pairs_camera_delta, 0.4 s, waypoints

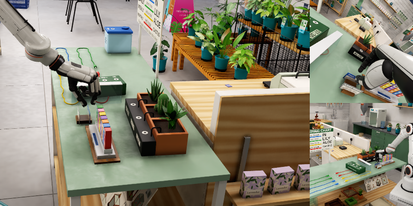R -263 -7 1631, 13 89 45, 97 -19 11, 2, tips 21 50 176, 23 84 178, 9 62 105, -14 57 94, -30 55 85. Base. Camera 773, 7 -91 -41

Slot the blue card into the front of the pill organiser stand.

position x=+1 y=+5 z=+0 thumb thumb_x=+0 thumb_y=+0 thumb_z=+0 index index_x=-1 index_y=+0 index_z=-1 middle middle_x=+0 middle_y=+0 middle_z=+1 ring ring_x=+0 ring_y=+0 ring_z=-1 little little_x=+1 little_y=+0 little_z=+0 | base forward=+0 left=+0 turn_left=+0.0
